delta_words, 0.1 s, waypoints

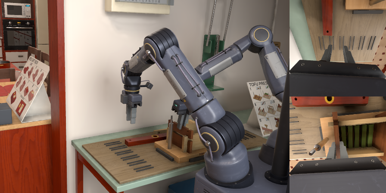R 180 462 1294, -11 98 17, 85 0 53, 11. L -40 448 1306, 0 100 0, 45 0 -89, 33. Base. Camera 1402, 1 25 97, 100 -5 0

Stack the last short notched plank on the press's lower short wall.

R down 3 tipaway 0 close 11 L right 0 tipaway 0 B500500500
